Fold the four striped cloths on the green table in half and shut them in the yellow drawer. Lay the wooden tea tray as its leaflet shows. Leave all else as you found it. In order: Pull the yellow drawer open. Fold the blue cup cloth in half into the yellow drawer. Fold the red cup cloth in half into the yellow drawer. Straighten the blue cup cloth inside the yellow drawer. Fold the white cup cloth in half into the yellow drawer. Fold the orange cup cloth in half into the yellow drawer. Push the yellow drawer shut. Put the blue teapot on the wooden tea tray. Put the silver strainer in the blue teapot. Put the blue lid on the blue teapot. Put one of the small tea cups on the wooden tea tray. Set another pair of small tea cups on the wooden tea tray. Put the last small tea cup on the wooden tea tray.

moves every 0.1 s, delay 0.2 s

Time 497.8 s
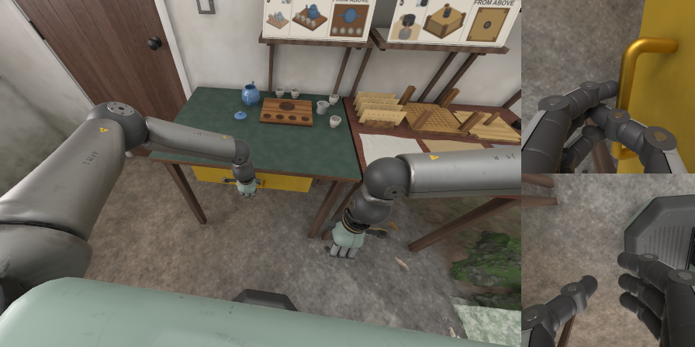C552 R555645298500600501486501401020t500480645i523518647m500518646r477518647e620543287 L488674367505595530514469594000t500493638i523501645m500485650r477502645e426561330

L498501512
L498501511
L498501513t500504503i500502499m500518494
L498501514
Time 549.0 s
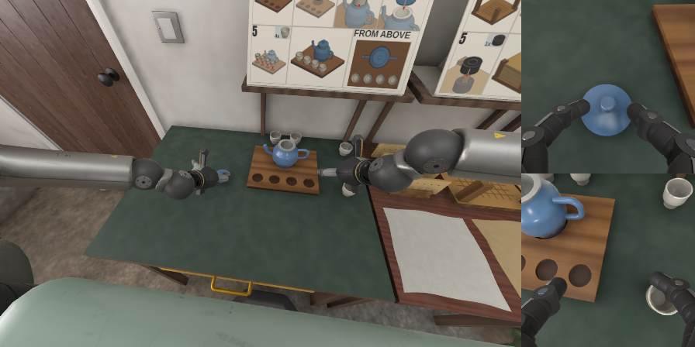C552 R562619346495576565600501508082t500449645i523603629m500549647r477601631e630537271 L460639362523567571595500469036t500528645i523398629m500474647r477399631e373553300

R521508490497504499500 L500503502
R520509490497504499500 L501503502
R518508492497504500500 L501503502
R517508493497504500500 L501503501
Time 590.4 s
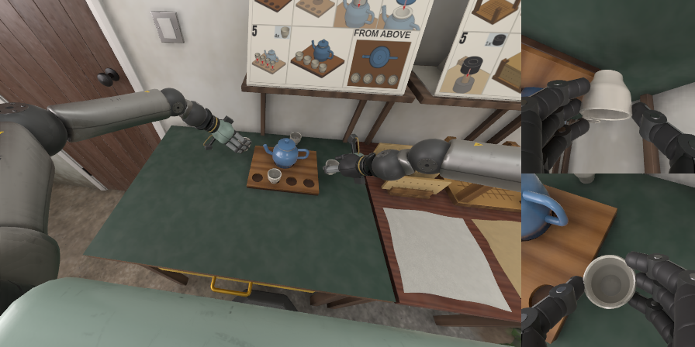C552 R566631362479574564595499532046t500469645i523525646m500533647r477526646e632544269 L481632396560575527458500591046t500531645i523474646m500467647r477474646e393555317

R483500490500495500500 L502499480500506500500t500492498
R482498491500495500500 L504500479500506500500
R482500492500495500500 L506501479500506500500
R482499494500496500500 L507500480500505500500t500493499i500501500m500509499
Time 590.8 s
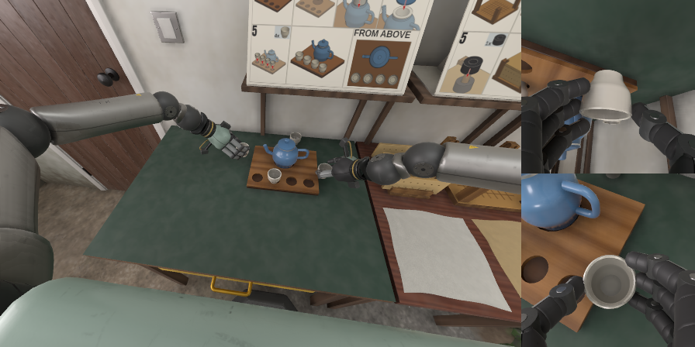C552 R558631358474574562592500539046t500469645i523525646m500533647r477526646e631543271 L480632387562575522468500595046t500531645i523474646m500467647r477475646e389553315

R482499494500497500500 L508499481500505500500
R482500494500497500500 L509499481500506500500
R481500494500497500500 L510500482500506500500t500494499m500510498
R481500495500497500500 L510500483499505500500m500508499r500499500
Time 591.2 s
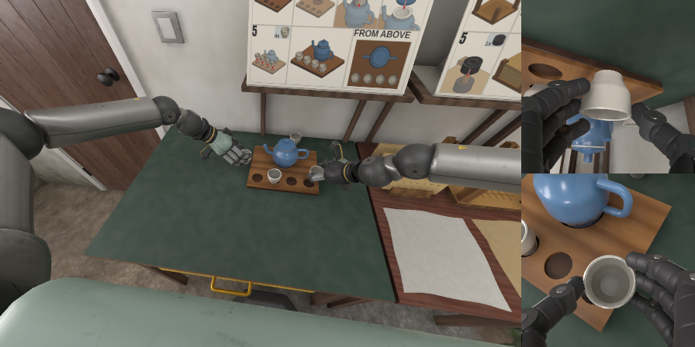C552 R550631355470574560590500544046t500469645i523525646m500533647r477526646e629543274 L483632378564575517475499597046t500531645i523474646m500467647r477475646e387553313

R482500497500497500500 L510500484499504500500t500495499i500501500
R484500498 L509500486500503500500
R485500498500498500500 L509501486500503500500t500496499m500509498
R485500499500497500500e490499512 L509501488500502500500m500510498
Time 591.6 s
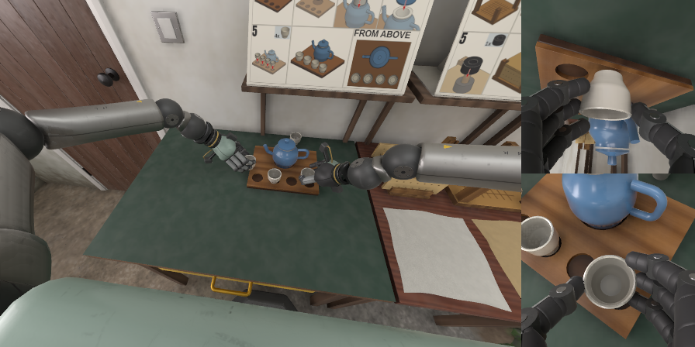C552 R542632354468575558587500549046t500469645i523525646m500533647r477526646e626544279 L488632371565575511483500599046t500531645i523474646m500467647r477475646e388554313

R486500500e490497511 L509501489500502500500
R487501501501499500500 L509501489t500494499
R487502502501499500500 L510502489500501500500t500492499r500501500
R488502502500499500500 L510501491i500502499
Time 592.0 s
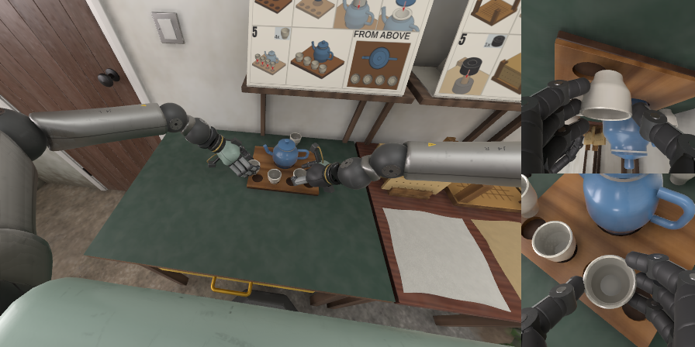C552 R535632354466575557586500551046t500469645i523525646m500533647r477526646e621543285 L492634365565575509487500599046t500532645i523474646m500468647r477474646e388554314

R490503502 L508501493501501500500m500510498
L505500495t500493499m500508499
R498500499 Lt500494499i500501500
Lt500495499i500500501r500499500
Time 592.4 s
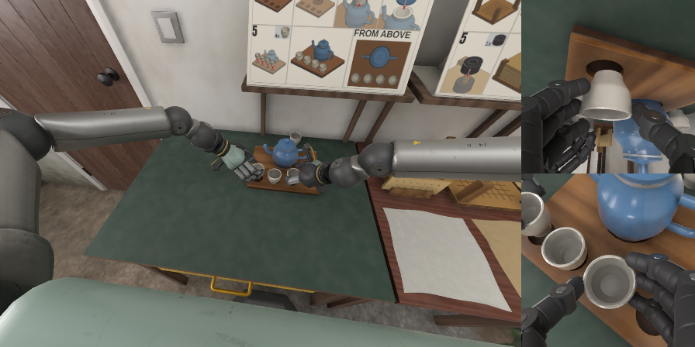C552 R531634355465575557585500552046t500469645i523525646m500533647r477526646e618544288 L495634362565575508488500599046t500531645i523475646m500467647r477475646e389555314

R500499499
Lt500496499m500507499
Lr500499500
Lt500497499i500500499
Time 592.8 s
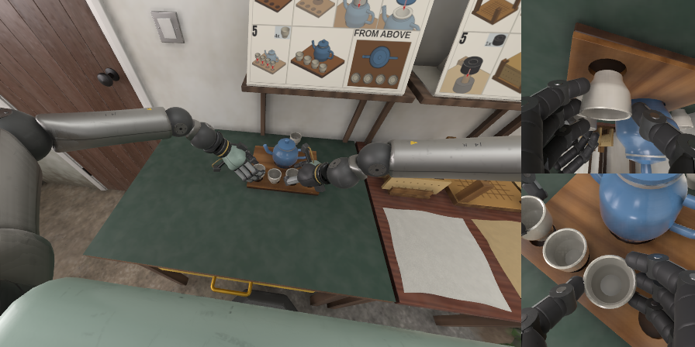C552 R530634355465575557585500552046t500469645i523525646m500533647r477526646e618544288 L496634362565575508488499599046t500531645i523474647m500467647r477475646e389555315

R501499499 L501500499r500499500
Lt500496499m500508498
Lt500493499i500501500m500509498r500501500
Lt500491498i500502500m500510498r500502500
